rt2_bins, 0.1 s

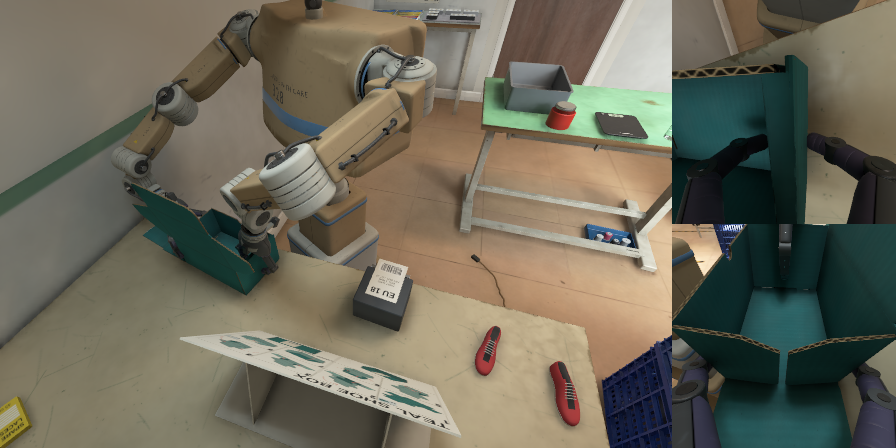R 408 -125 43, -24 77 -59, 95 30 0, 126, tips 0 -80 143, 0 78 144. L 342 74 35, 8 -21 -97, -28 93 -22, 35, tips 0 30 137, 0 -22 139. Base. Camera 527 646 735, -46 -54 -70, -74 67 -3

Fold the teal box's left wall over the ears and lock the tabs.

0 128 127 128 128 128 128 1 128 128 128 128 128 128 128 127 128 128 129 128 214 128 128 128 128 128 128 128 128 128
